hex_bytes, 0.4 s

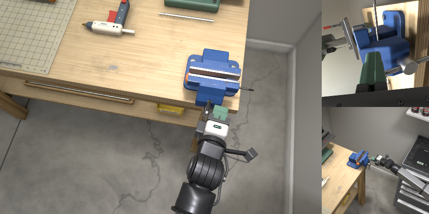R 141 682 257, 31 28 91, -5 96 -27, 0. Camera 790, -3 93 37, 100 3 0

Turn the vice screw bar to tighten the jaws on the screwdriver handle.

8F785D529800803801930
